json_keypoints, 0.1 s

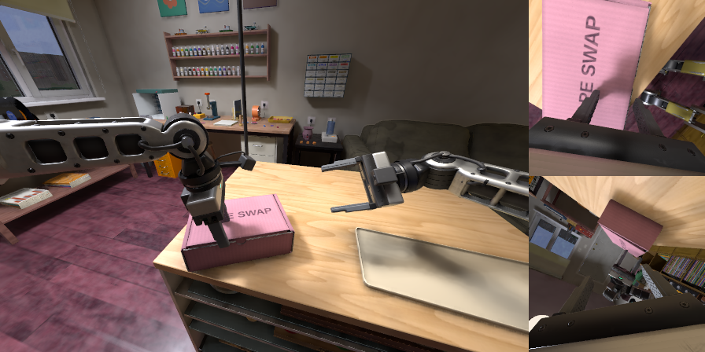R 442 -213 955, 22 94 -25, -73 -1 -68, 85. L 419 32 889, 3 -17 -99, -100 -1 -2, 60. Base. Camera 130 -13 1168, 87 -13 -48, -15 -99 0
{"right": {"points": [415.8, -326.1, 985.1, 480.8, -212.4, 990.8, 403.7, -213.6, 919.0]}, "left": {"points": [416.3, 52.8, 1006.8, 379.7, 32.0, 887.6, 459.2, 32.9, 889.5]}, "base": [0.0, 0.0, 0.000]}

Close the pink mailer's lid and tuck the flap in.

{"right": {"points": [416.1, -325.7, 984.6, 481.1, -212.0, 990.4, 403.9, -213.1, 918.6]}, "left": {"points": [418.8, 53.3, 997.7, 379.4, 32.0, 879.5, 459.0, 33.0, 879.6]}}
